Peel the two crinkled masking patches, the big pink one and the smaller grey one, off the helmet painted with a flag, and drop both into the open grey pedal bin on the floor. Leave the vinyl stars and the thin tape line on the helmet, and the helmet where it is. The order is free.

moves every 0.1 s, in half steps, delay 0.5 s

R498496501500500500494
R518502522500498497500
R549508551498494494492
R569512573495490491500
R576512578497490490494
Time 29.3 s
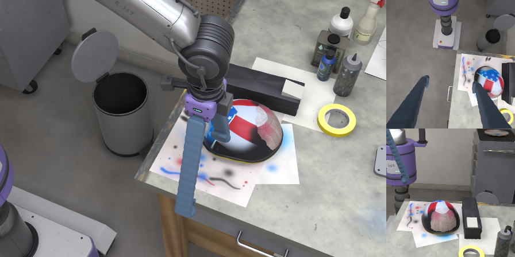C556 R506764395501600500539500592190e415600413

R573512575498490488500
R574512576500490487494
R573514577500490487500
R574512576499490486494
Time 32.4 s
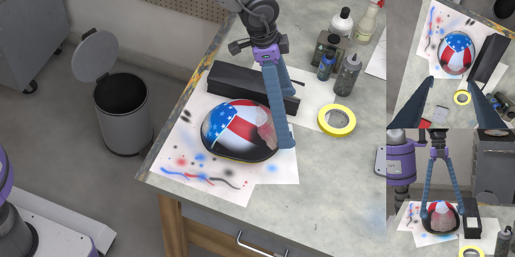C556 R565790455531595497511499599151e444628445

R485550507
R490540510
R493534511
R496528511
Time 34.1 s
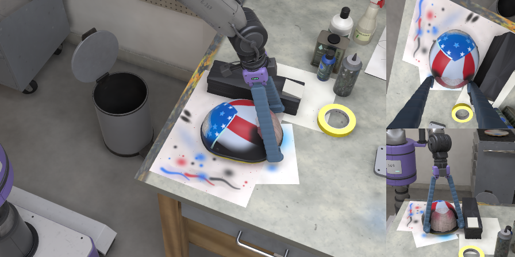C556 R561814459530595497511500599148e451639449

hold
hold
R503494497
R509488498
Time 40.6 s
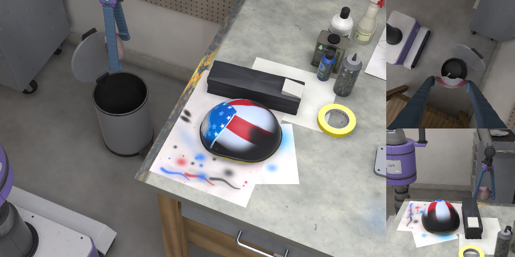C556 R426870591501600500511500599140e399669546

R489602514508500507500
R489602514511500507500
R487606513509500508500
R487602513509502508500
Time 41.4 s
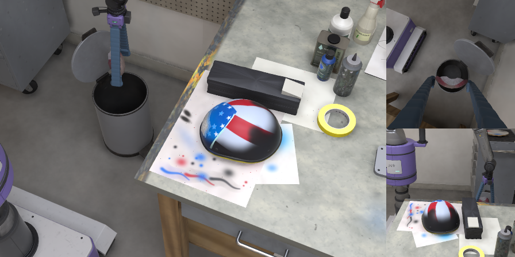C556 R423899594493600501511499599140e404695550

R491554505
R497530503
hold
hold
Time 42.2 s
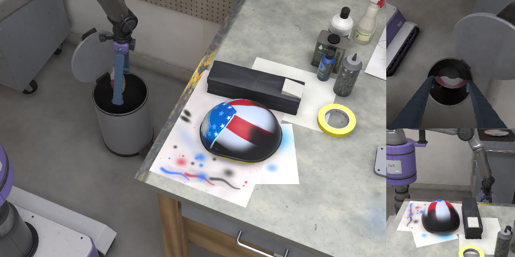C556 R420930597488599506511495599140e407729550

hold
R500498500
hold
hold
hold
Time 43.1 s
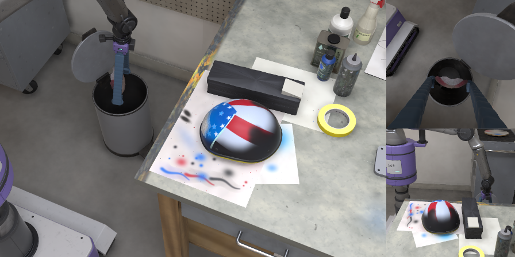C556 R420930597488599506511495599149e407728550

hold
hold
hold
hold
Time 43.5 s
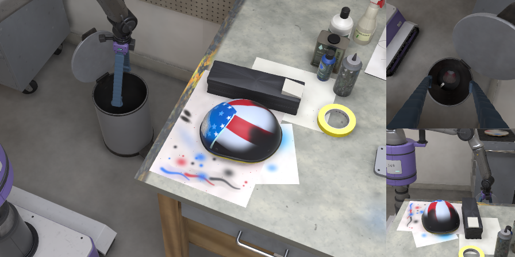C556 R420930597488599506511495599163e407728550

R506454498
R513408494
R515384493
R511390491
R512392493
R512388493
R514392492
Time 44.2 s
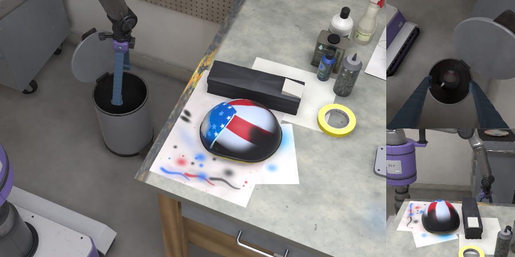C556 R421924597488599507511495599163e407725550

R516394487
R518396481
R520400476
R520404471
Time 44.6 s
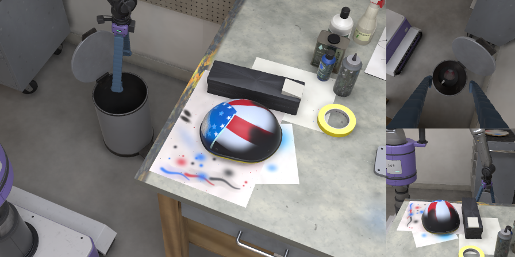C556 R424900595489599508511494599163e409701548

R524408466498500504496
R527410460497500505500
R529412456495500504495
R529416453
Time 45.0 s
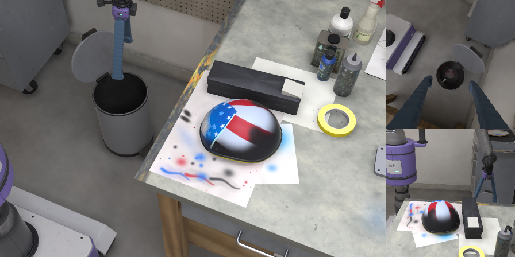C556 R428878592489599508512494599163e410680543

R531418449497498503495
R534420444497498505500
R536424440497500505494
R538424439
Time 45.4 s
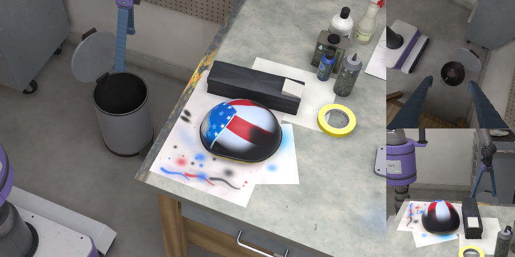C556 R433858584487599508512494599155e412662534

R538426436497500503495
R540428432495498504500
R540430429497498505495
R540430429497500505500
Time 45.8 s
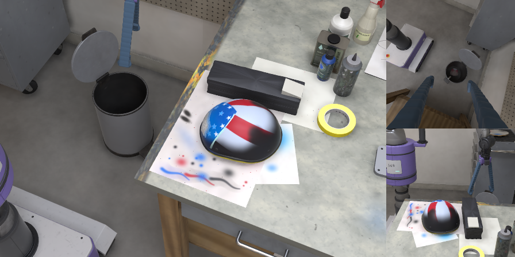C556 R441841573485599507511495599145e415647523

R539430427495500504495
R542432428
R543434426497498503495
R541438426497498505500
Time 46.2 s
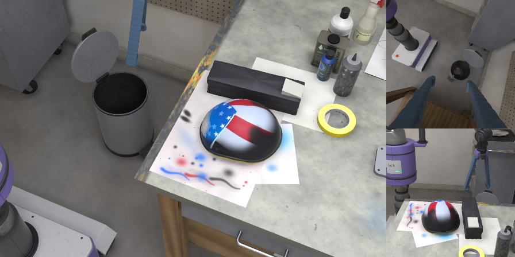C556 R449825558483598507511495599135e418635509

R541442426495500504495
R545442425497500503500
R544444424497500503500
R545450422495500504500
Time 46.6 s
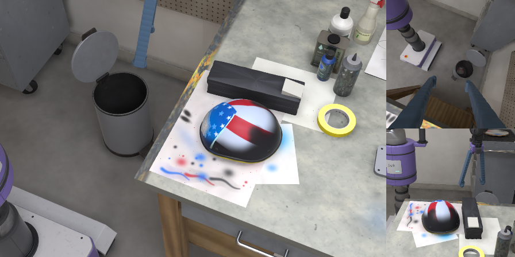C556 R459811542481598506512496599125e421626496

R544456421495498504500
R546462417
R547468415497500503497
R549476414497500503500
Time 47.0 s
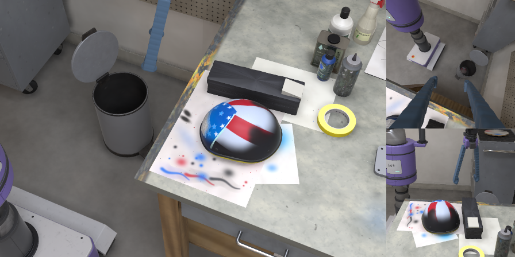C556 R468798526479598506512496599119e423620483

R551486410497500503500
R552494409497498503500
R551498410497498503500
R549504411497500503500
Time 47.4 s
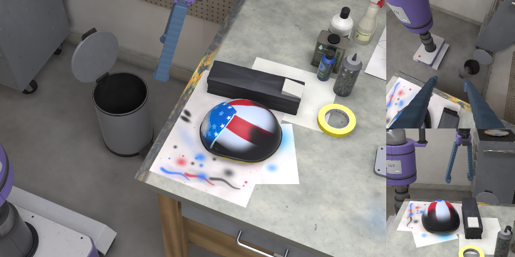C556 R479789508476597505511497599119e426617471

R549514411497500503500
R549530417
R543540426496500501500
R524526453
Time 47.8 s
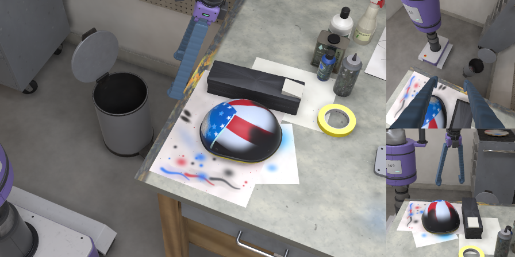C556 R490787488474596505511498599116e433619460

hold
R497496503497498497500
hold
hold
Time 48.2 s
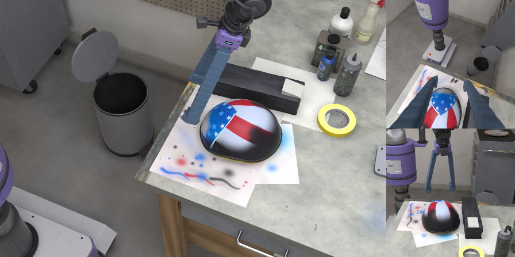C556 R501792469471596505511499599116e442627450

hold
hold
hold
hold
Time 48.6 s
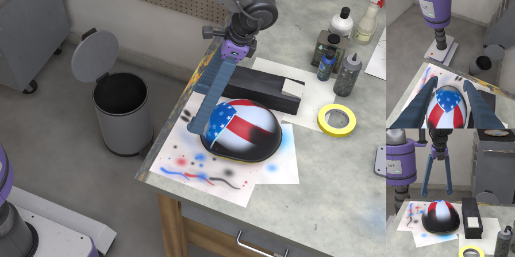C556 R503794466471596504511500599116e446631447

hold
hold
R499522498
R502546496
R505560496
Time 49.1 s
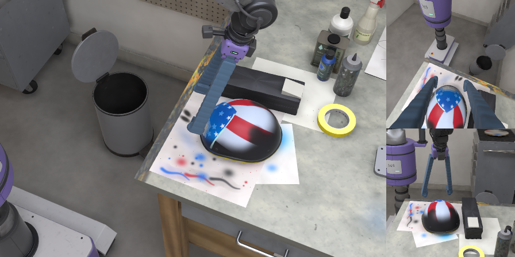C556 R503795466471596503511500599116e446631448

R505556496
R502546499
R504536499
R503530500
R503526500
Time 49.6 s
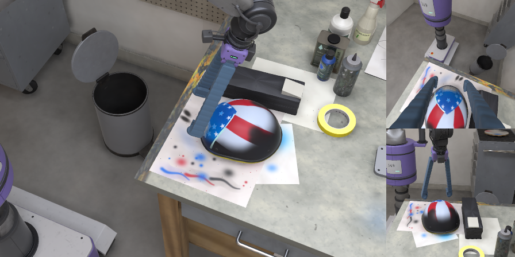C556 R503800465471596503511500599116e448634448

R501520502
R500514500
R500506500
hold
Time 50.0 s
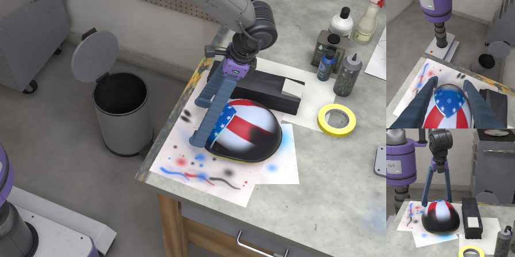C556 R504811465471596503511500599116e452641448

hold
hold
R500496500500502500475
hold
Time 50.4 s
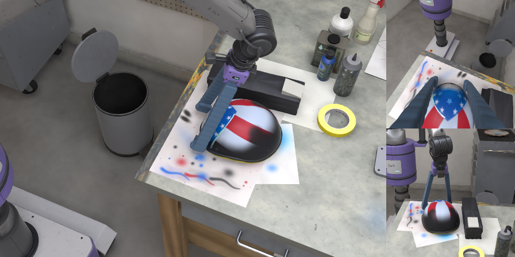C556 R505816464471596503511500599116e454644449

hold
hold
hold
hold
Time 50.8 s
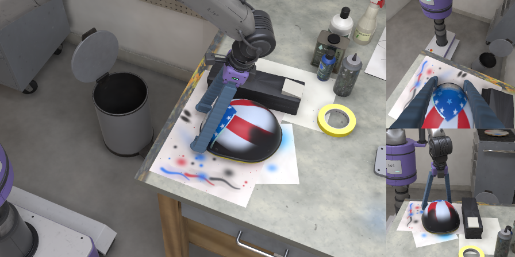C556 R505817464471596503511500599116e454644449

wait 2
R493494501
R486488501
R481480502
R480472504
R478454505
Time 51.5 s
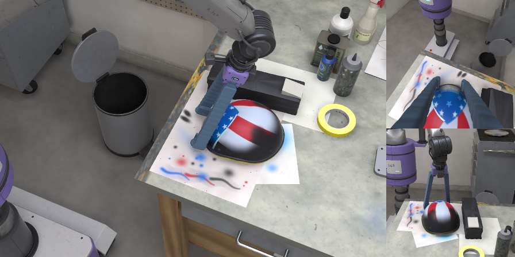C556 R505816464471596503511500599094e454644448

R475436504
R474428503
R476432502
R484458503
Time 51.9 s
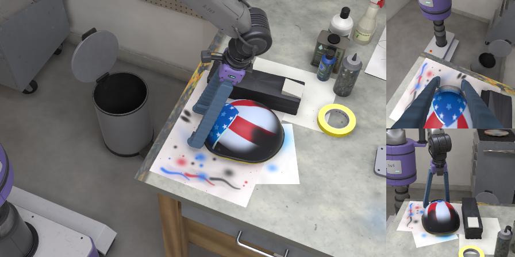C556 R503814465472596503512500599094e452641448

R493484501
hold
hold
R476492540
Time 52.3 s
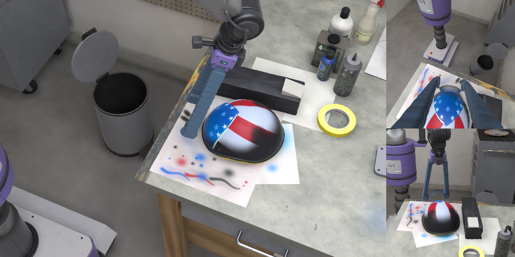C556 R498801465473596504512500599094e445631448

R454484580500500497500
R444480599
R445480598500500497500
R449486593503500497500
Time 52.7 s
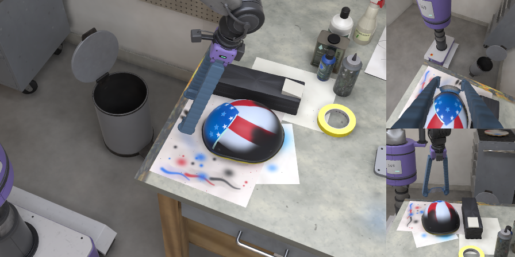C556 R497798465471596503512500599094e443628448

R449488593
R449494593504502499500
R450504591503502497500
R452514587
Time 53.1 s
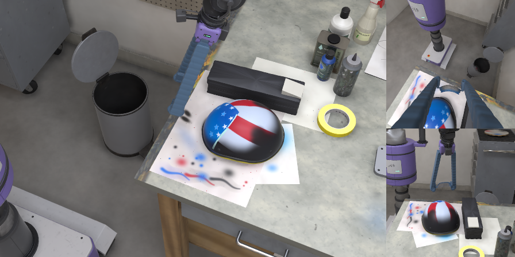C556 R487795482473596502511501599094e437623456

R453522585504500499500
R454530583504500499500
R456534582503500497500
R454540580503502497500
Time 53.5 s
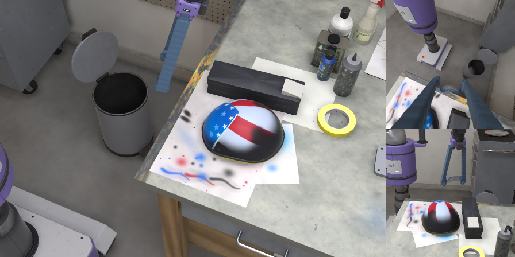C556 R477794502476597503512500599094e429618467

R456544579505502496500
R458550578
R458554578505500496500
R458558578
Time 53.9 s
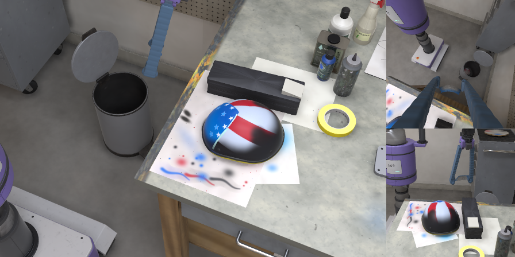C556 R466800521477597503511500599094e425619479

R456558576505500496500
R459562577
R459564577505502496500
R459566574
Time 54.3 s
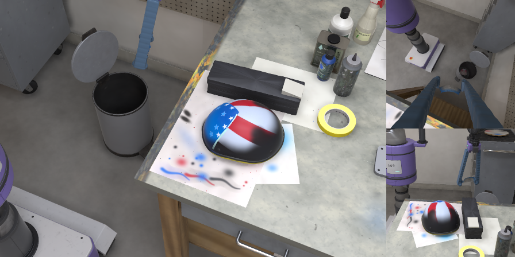C556 R457811538479598504512499599094e422624491

R460566571505500496500
R461568570505500496500
R463570569
R462570564505502496500
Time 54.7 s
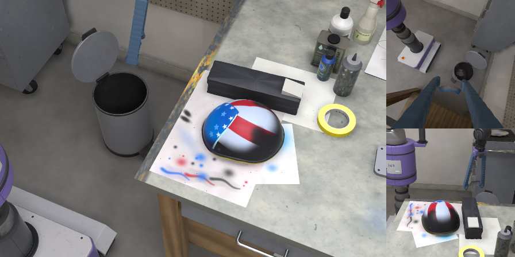C556 R448824555481598504511498599094e419633505

R465572562
R466576556505500496500
R469580554
R469582548
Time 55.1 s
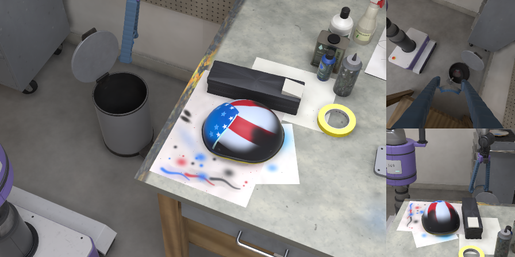C556 R439840570483598505512497599094e416644519

R471582544503502497500
R473588537
R477592532505500496500
R480596524
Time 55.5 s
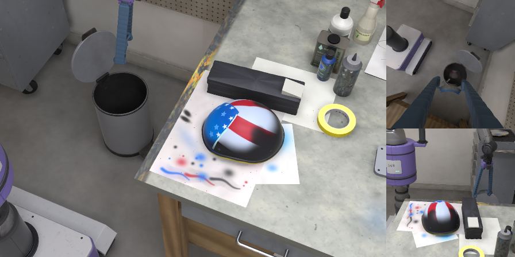C556 R431857583485599505512497599094e413658531

R483600517
R484602513
R485604510
R486606508
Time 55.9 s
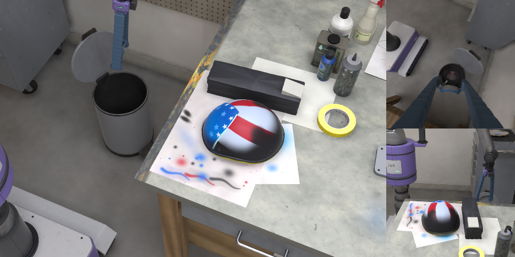C556 R425876592485599505512497599094e410675541

R486604508
R486592508
R488578507
R489566506
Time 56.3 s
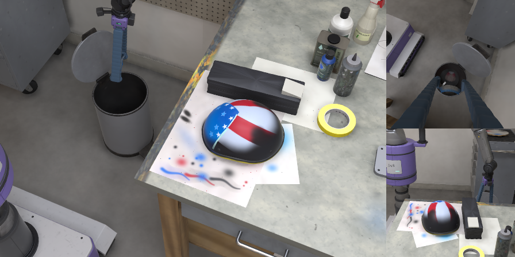C556 R421898595486599505512496599094e409695547

R491554505
R495530504
R500508500
R502498499
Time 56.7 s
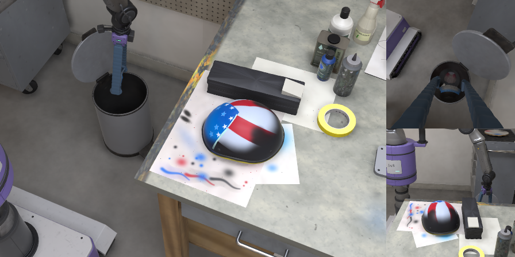C556 R419920597486599506512496599094e408716550

hold
R500498500500500500523
hold
hold
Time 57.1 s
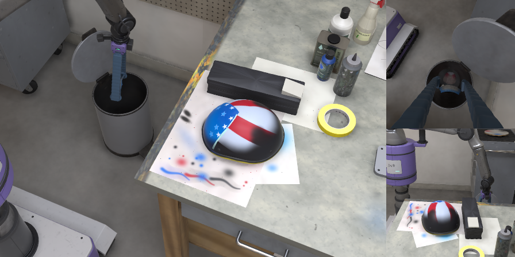C556 R417930598486599507512495599094e406728550

hold
hold
hold
R500490500
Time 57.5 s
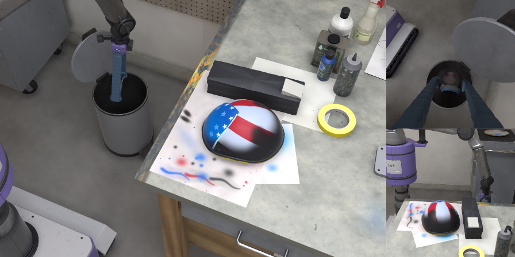C556 R417930597487599507512494599110e406728550

R506452498
R511410494
R514390492
R514392492
